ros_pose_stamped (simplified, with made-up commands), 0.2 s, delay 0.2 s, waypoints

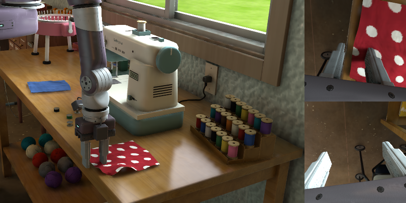R 404 -101 1009, 0 0 -100, 0 100 0, 94. L 409 208 764, 0 -3 -100, 18 98 -3, 39. Camera 1231 -336 1299, -70 63 -35, 66 75 4
right_pose: {position: {x: 0.4043, y: -0.1006, z: 1.0091}, orientation: {x: 0.000, y: -1.000, z: 0.000, w: 0.001}}
right_gripper: {position: 0.0940}
left_pose: {position: {x: 0.4092, y: 0.2084, z: 0.7642}, orientation: {x: 0.092, y: 0.996, z: -0.014, w: 0.002}}
left_gripper: {position: 0.0386}

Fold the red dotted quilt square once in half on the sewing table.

right_pose: {position: {x: 0.4046, y: -0.0995, z: 1.0086}, orientation: {x: 0.000, y: -1.000, z: 0.000, w: 0.000}}
left_pose: {position: {x: 0.4067, y: 0.2010, z: 0.7598}, orientation: {x: 0.092, y: 0.996, z: 0.014, w: 0.003}}
left_gripper: {position: 0.0380}
